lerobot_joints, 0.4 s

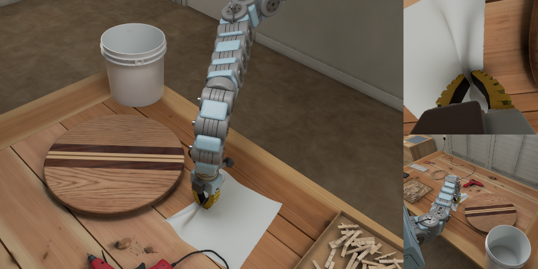R joints 83 23 -24 3 -17 -29 25, 564 -471 6, 0 0 -100, -88 -48 0, 4. Torso joints 293. Base. Camera 1261 -826 979, -68 32 -66, 40 92 4
{"j1.pos": 83.1, "j2.pos": 22.5, "j3.pos": -24.3, "j4.pos": 3.5, "j5.pos": -16.7, "j6.pos": -29.5, "j7.pos": 25.3, "grip.pos": 5, "t1.pos": 292.6, "forward.pos": 0.0, "left.pos": 0.0, "turn_left.pos": 0.0}

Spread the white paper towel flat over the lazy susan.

{"j1.pos": 87.7, "j2.pos": 22.6, "j3.pos": -27.4, "j4.pos": 4.7, "j5.pos": -18.2, "j6.pos": -31.7, "j7.pos": 24.7, "grip.pos": 6, "t1.pos": 292.5, "forward.pos": 0.1, "left.pos": 0.0, "turn_left.pos": 0.0}
